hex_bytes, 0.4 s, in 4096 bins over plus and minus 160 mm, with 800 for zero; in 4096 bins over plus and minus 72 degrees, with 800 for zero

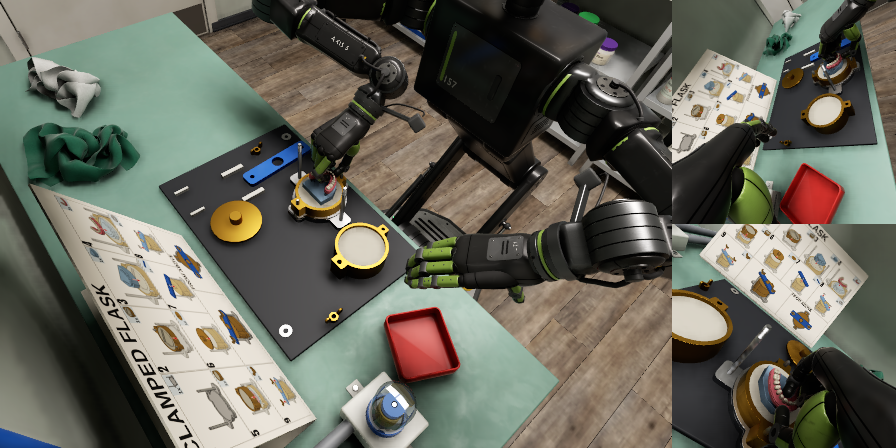R 32 660 570, -17 98 -13, -73 -21 -64, 3, tips 18 33 106, 18 59 108, 7 44 67, -10 42 59, -22 40 54. L 221 542 285, 0 100 -1, 95 0 -31, 96, tips 15 29 114, 21 -122 114, 4 -122 115, -12 -123 112, -29 -119 90. Base. Camera 1618, 6 82 57, 100 -7 0

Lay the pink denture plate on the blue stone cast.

7FD82581E800800800FDE800800800800800800800800800800800800800800800800800800800800800000800800800800800800800800800800800800800800800800800800
